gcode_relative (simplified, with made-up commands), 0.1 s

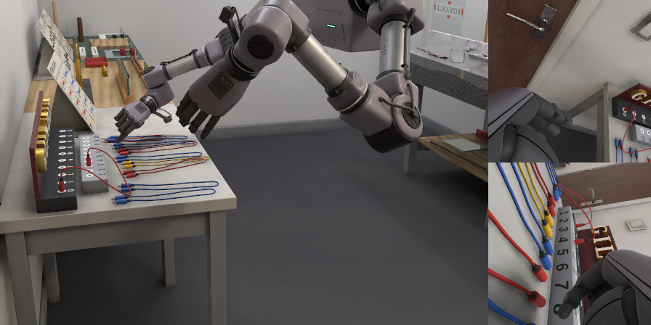R 439 -604 41, 71 -15 -69, 44 86 26, 10, tips 15 29 124, 22 64 126, 5 44 75, -11 40 66, -27 38 59. L 498 250 369, -33 -83 -46, -84 3 55, 96, tips 15 12 123, 26 -105 124, 5 -106 125, -16 -106 122, -40 -102 103. Base. Camera 961 1306 648, -43 -84 -34, -89 46 0

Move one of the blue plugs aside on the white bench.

T1 G91 G1 X-0.4 Y-0.3 Z-2.6 A0.0 B0.0 C0.0 S9.9
